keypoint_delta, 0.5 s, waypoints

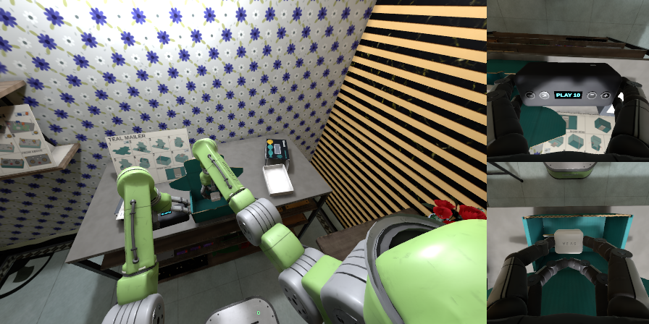R -131 631 441, 2 100 -4, -96 1 -29, 37, tips 19 -25 147, 18 28 147, -18 6 141, -18 -6 141. L -296 591 311, -5 98 17, -96 1 -29, 126, tips 18 81 142, 18 -82 141, -18 -81 142, -18 82 142. Base. Camera 1576, 0 70 71, 100 0 0

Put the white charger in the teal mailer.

R485590499484500497512500506t500520493i500471490m500494497r500507497 L502499500499499500499500501t500481507i500528509m500526508r500472509 B500500500
